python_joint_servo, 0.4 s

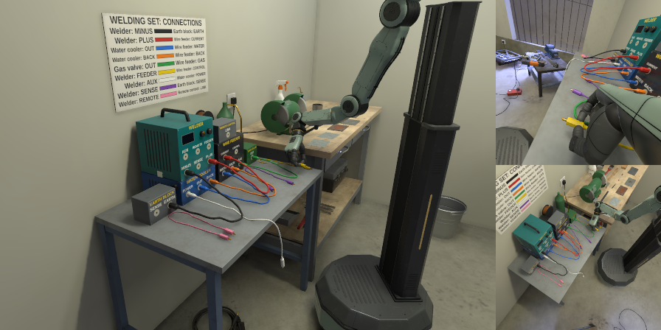R joints 50 16 59 35 -99 -91, 389 -196 838, -27 26 -93, 69 72 0, 1, tips 22 42 128, 24 69 130, 8 54 76, -14 52 67. Torso joints 837. Base. Camera 678 1413 1480, -1 -93 -37, -100 1 0
arm.servo_j([0.874, 0.276, 1.026, 0.610, -1.725, -1.589])
arm.gripper.move(0.001)
arm.move_thumb(0.022, 0.042, 0.128)
arm.move_index(0.024, 0.069, 0.130)
arm.move_middle(0.008, 0.054, 0.076)
arm.move_ring(-0.014, 0.052, 0.067)
torso.move(0.837)
base.move(0.000, 0.000, 0.000)

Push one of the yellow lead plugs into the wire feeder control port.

arm.servo_j([0.921, 0.180, 1.259, 0.679, -1.731, -1.368])
arm.gripper.move(0.000)
arm.move_thumb(0.025, 0.065, 0.115)
arm.move_index(0.029, 0.048, 0.116)
